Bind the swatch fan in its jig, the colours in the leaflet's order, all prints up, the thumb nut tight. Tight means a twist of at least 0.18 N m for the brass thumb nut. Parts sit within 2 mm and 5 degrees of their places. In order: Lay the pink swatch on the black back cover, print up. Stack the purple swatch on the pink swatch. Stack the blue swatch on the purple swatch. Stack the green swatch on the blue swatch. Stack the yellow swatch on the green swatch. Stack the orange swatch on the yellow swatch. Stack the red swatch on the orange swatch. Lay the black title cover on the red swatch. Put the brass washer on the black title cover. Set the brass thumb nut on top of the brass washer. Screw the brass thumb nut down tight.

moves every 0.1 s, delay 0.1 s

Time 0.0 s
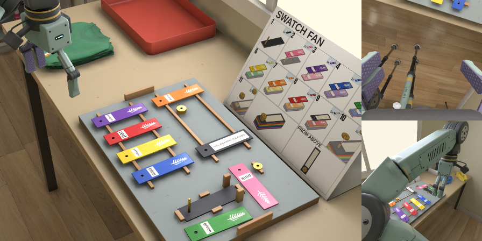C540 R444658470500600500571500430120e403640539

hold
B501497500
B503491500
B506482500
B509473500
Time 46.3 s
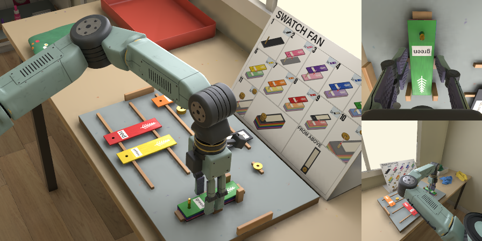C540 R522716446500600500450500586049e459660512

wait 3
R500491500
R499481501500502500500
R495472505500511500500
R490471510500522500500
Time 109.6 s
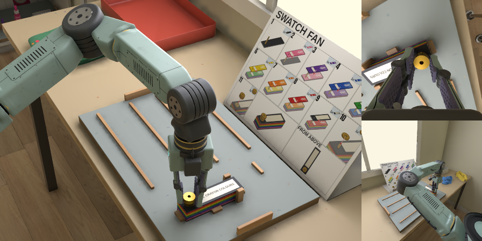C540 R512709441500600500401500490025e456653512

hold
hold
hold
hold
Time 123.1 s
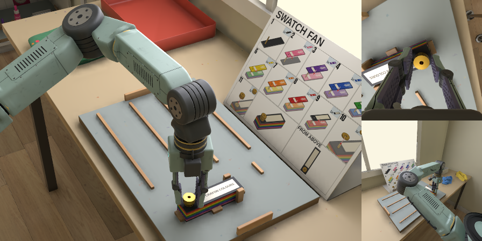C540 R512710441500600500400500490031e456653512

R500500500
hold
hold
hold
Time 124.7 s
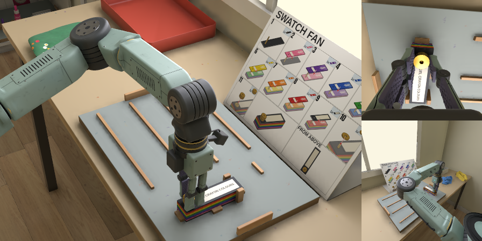C540 R512710441500600500461500592024e459663513

R500501499500555500500
R500501500500554500500e500498499
R500500500500555500500
R500501500500553500500
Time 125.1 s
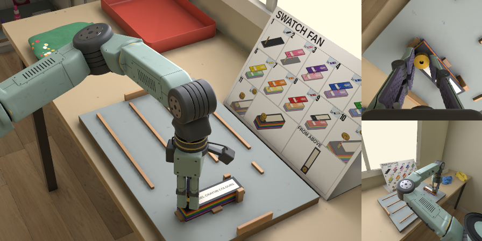C540 R512710441500600500538500593024e460665513

R500501500500554500500e500497499
R500500500500555500500
R500501500500553500500
R500501500501555500500e502504499
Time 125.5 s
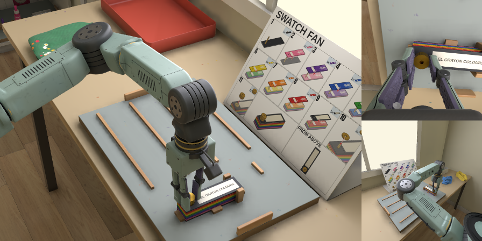C540 R512710441500600500592500539024e460666513

R500500500500554500500e498494500
R501500500500554500500
R501501500500555500500
R500501500500553500500e499496500
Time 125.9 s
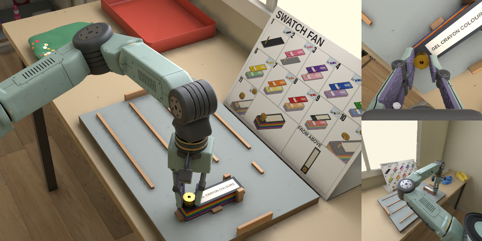C540 R512710441500600500593500464024e460666513

R500501500500546500500
R500501500500539500500
R500500500500536500500
R500500500500533500500
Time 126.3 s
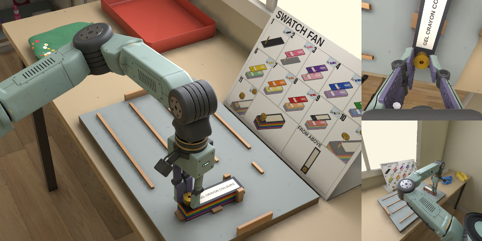C540 R512710441500600500557500418024e460666513

R500500499500525500500
R500500499500517500500
R500500500500499500500
hold
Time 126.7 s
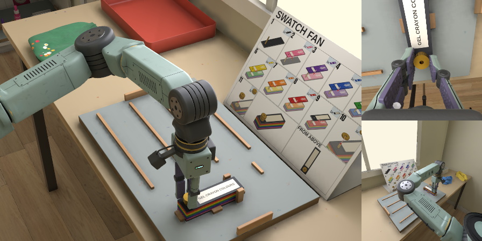C540 R512710441500600500538500407024e461667513

hold
hold
hold
R500500501500511500500e497490500
R500500501500522500500e496487500
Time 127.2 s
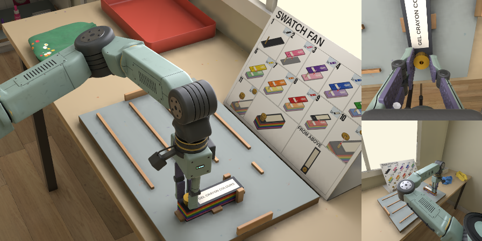C540 R512710441500600500536500407024e460665513

R500500500500522500500
R500500500500516500500
R500500500500509500500
hold
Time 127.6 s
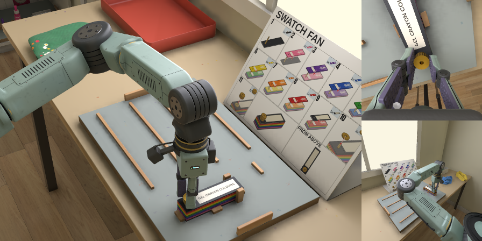C540 R512710441500600500514500401024e460664513

hold
R500500500500504500500
R500500500500506500500
R500500500500505500500
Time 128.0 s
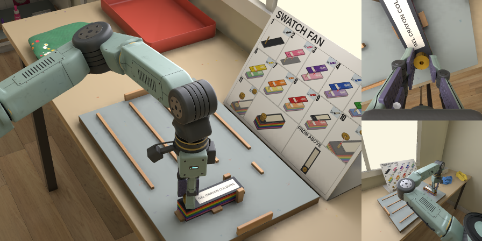C540 R512710441500600500509500400024e460665513

hold
hold
R500500500500501500518
hold
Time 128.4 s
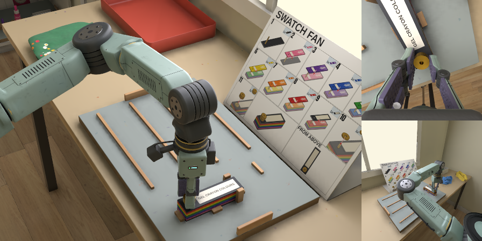C540 R512710441500600500508500400025e460665513

hold
hold
hold
hold
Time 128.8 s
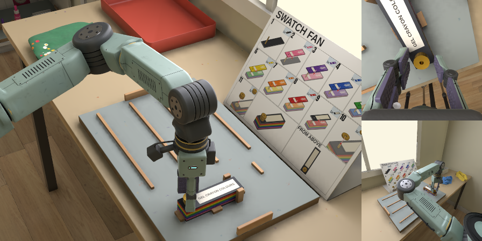C540 R512710441500600500507500400042e460665513

R500499500
R500493500
R500485500500500500518
R500470499
R500458499
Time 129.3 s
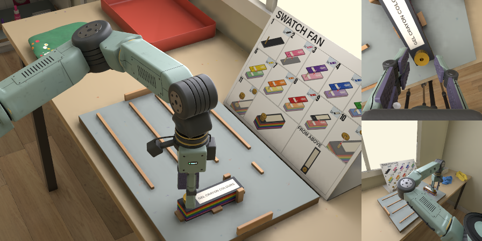C540 R512703441500600500507500400048e459662512

R500449500
R500446500
R500452500
R499464500
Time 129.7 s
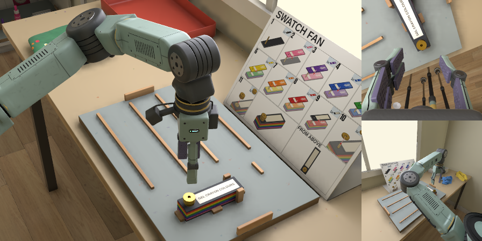C540 R512682441500600500507500400060e459652507

R500481500
hold
R500500500
hold
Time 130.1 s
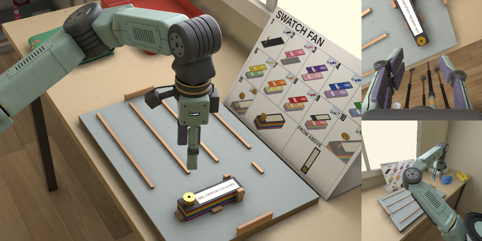C540 R512677441500600500507500400060e458649506

hold
hold
hold
hold
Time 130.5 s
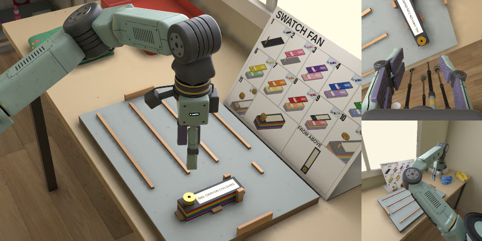C540 R512677441500600500507500400060e458649506

hold
hold
hold
hold
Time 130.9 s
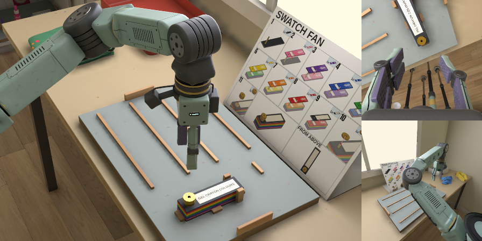C540 R512677441500600500507500400060e458649506

done
